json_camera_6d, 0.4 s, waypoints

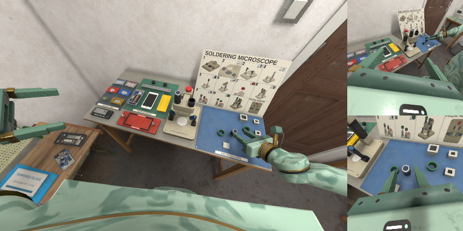R 312 87 536, -19 -31 93, 97 -20 13, 46. L -305 -20 298, 76 -22 61, 53 75 -40, 110. Base. Camera 1331, 0 -57 -82
{"right": {"position": [0.312, 0.087, 0.536], "rotation": [-0.146, -0.929, -0.341, 0.971, -0.201, 0.131], "gripper": 0.046}, "left": {"position": [-0.305, -0.020, 0.298], "rotation": [0.371, -0.626, -0.686, 0.531, 0.749, -0.397], "gripper": 0.110}, "base": [0.000, 0.000, 0.000]}

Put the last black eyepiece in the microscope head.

{"right": {"position": [0.305, 0.083, 0.583], "rotation": [-0.139, -0.930, -0.341, 0.971, -0.196, 0.137], "gripper": 0.046}, "left": {"position": [-0.305, -0.020, 0.298], "rotation": [0.371, -0.626, -0.686, 0.531, 0.749, -0.397], "gripper": 0.110}, "base": [0.000, 0.000, 0.000]}
